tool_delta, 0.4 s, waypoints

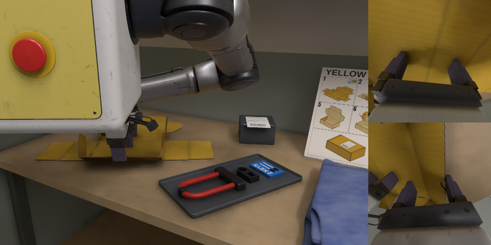R -186 361 848, 0 96 27, 1 27 -96, 64. L -196 402 1038, 0 100 0, -1 0 100, 93. Base. Camera 417, 0 31 95, 100 1 0

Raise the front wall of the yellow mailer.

R501470493496494501459 L501497507500500500501 B500500500
